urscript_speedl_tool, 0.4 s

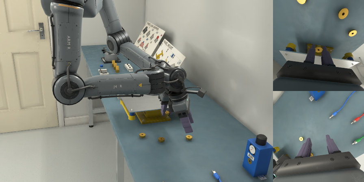R 212 554 947, 37 93 1, -21 9 -97, 50. L 152 612 1167, -9 94 33, -96 0 -27, 24. Base. Camera 708, 1 40 92, 100 -2 0

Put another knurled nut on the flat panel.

speedl(in_tool([-0.198, -0.117, 0.064, -0.35, -0.46, 1.72]), a=5) # right
rq_move(121) # right
speedl(in_tool([-0.152, -0.062, -0.057, -0.03, 0.01, -0.05]), a=5) # left
rq_move(255) # left
set_base([0.000, 0.000, 0.000])
